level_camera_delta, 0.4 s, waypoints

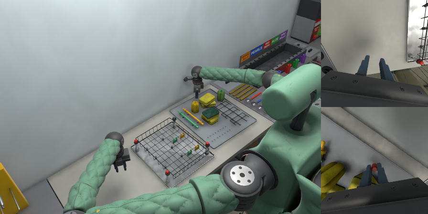R 183 1327 1627, 0 100 0, 11 0 99, 17. L -275 1174 885, -1 100 0, 97 1 24, 30. Base. Camera 2171, -4 66 75, 100 6 0

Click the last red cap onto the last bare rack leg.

R449427419500500500483 L500500499 B500500500
